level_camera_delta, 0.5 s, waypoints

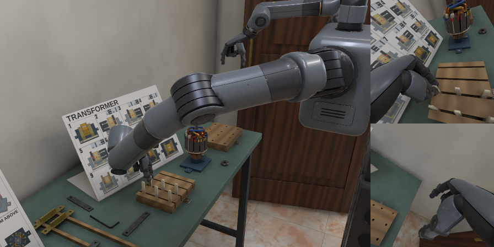R 210 387 1470, 0 100 0, -81 0 59, 50, tips 16 1 124, 28 91 126, 6 44 75, -13 40 66. L -124 635 952, 25 97 -3, 6 -5 -100, 0, tips 16 -39 123, 24 -53 125, 6 -44 71, -13 -40 63. Base. Camera 704, 0 42 91, 100 0 0

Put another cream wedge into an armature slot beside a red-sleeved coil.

R500500500500500500499t500500500i500500500m500500500r500500500 L500450500t502493498i499507497m500500495r500499495 B500500500
